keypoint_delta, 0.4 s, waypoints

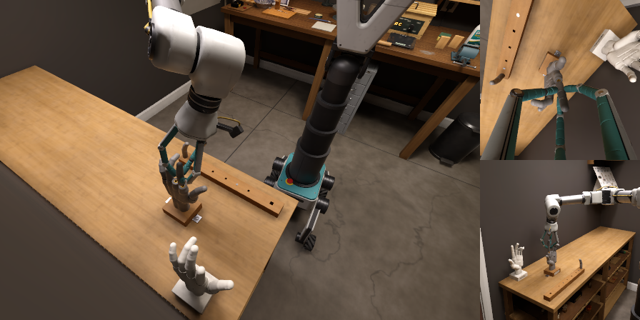R -130 442 329, -34 93 -10, -48 -27 -83, 13, tips 0 -11 198, 13 8 199, -10 6 199. Base. Camera 653, 3 76 65, 100 -3 0

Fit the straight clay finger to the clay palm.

R500503501495496489506503509t501512496i478488490m520492493 B500500500
